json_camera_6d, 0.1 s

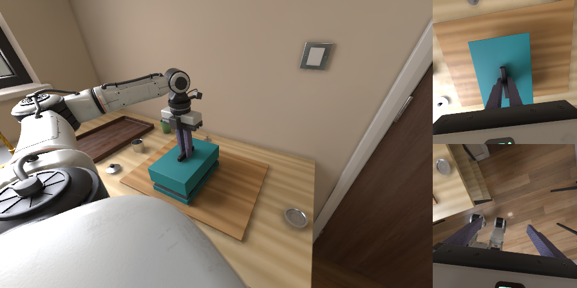R 309 262 104, 0 82 57, 58 46 -67, 128. L -112 32 630, 0 83 56, 89 25 -38, 15. Base. Head 54 34. Camera 1277, 0 -82 -57
{"right": {"position": [0.309, 0.262, 0.104], "rotation": [0.812, -0.330, 0.481, 0.584, 0.460, -0.669], "gripper": 0.128}, "left": {"position": [-0.112, 0.032, 0.630], "rotation": [0.455, -0.502, 0.735, 0.890, 0.254, -0.378], "gripper": 0.015}, "base": [0.000, 0.000, 0.000], "head": [0.947, 0.601]}

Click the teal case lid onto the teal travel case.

{"right": {"position": [0.310, 0.262, 0.104], "rotation": [0.812, -0.330, 0.482, 0.584, 0.459, -0.669], "gripper": 0.128}, "left": {"position": [-0.112, 0.037, 0.633], "rotation": [0.455, -0.502, 0.735, 0.891, 0.255, -0.377], "gripper": 0.008}, "base": [0.000, 0.000, 0.000], "head": [0.944, 0.601]}
